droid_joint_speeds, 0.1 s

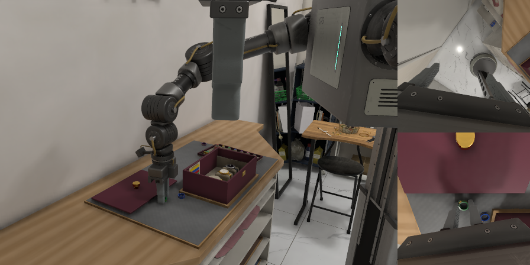R joints 75 4 -114 64 -61 -3 -13, 546 -90 25, 0 0 -100, -26 -96 0, 22. L joints -9 136 8 108 -68 41 123, 396 512 492, 0 0 -100, 0 -100 0, 110. Torso joints 871. Base. Camera 408 815 552, 3 -95 -32, -100 -4 2

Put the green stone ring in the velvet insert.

[0.23, 0.62, 0.20, 1.08, -0.24, -0.28, 0.50, 1.00, 0.01, 0.00, 0.01, 0.02, 0.00, 0.00, 0.02, 0.00, 0.001, 0.000, 0.000, 0.00]
